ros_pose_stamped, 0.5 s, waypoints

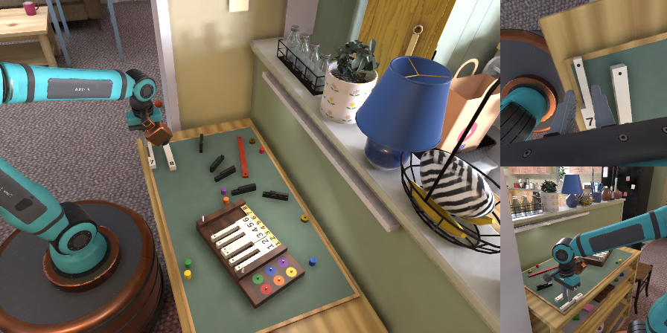R 207 314 62, -1 0 -100, 79 61 0, 23. Camera 805 -502 863, -19 70 -68, 95 31 5
pose: {position: {x: 0.2070, y: 0.3140, z: 0.0623}, orientation: {x: -0.442, y: -0.897, z: 0.000, w: 0.003}}
gripper: {position: 0.0225}

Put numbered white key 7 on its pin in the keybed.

pose: {position: {x: 0.2065, y: 0.3143, z: 0.0347}, orientation: {x: -0.442, y: -0.897, z: 0.000, w: 0.003}}
